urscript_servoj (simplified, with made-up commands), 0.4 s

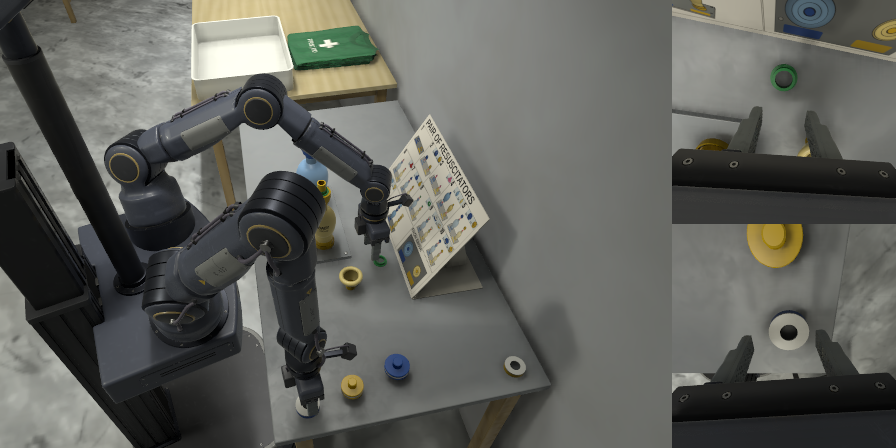R joints 23 31 -25 137 -67 2 33, 229 -358 773, 0 1 -100, -17 -99 -1, 68. L joints -33 74 -10 64 -10 52 26, 535 -77 789, 0 0 -100, -17 -98 0, 47. Torso joints 508. Base. Camera 94 -796 1749, 30 63 -72, 90 -44 -1
right: servoj([0.4037, 0.5325, -0.4377, 2.3977, -1.1724, 0.0319, 0.5780])
right: rq_move(97)
left: servoj([-0.5707, 1.2955, -0.1777, 1.1202, -0.1693, 0.9137, 0.4493])
left: rq_move(147)
set_torso([0.508])
set_base([0.000, 0.000, 0.0000])

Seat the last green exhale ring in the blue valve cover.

right: servoj([0.3597, 0.5741, -0.5272, 2.3908, -1.1832, -0.0305, 0.5811])
right: rq_move(96)
left: servoj([-0.5240, 1.4095, -0.1735, 0.9483, -0.1705, 0.9542, 0.4159])
set_base([0.000, 0.000, -0.0004])
